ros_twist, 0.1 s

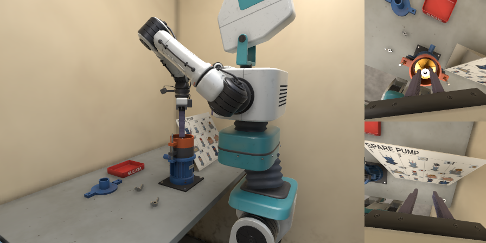R 352 -385 289, 0 0 -100, 0 -100 0, 50. L 351 -6 232, -1 0 -100, 50 -86 0, 26. Base. Camera -190 880 457, 51 -84 -16, -85 -52 1

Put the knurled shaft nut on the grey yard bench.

right_twist: {linear: {x: 0.000, y: 0.000, z: 0.000}, angular: {x: 0.00, y: 0.00, z: 0.00}}
right_gripper: {position: 0.050}
left_twist: {linear: {x: 0.001, y: 0.002, z: 0.015}, angular: {x: -0.03, y: -0.03, z: 0.77}}
left_gripper: {position: 0.000}
cmd_vel: {linear: {x: 0.000, y: 0.000}, angular: {z: 0.00}}
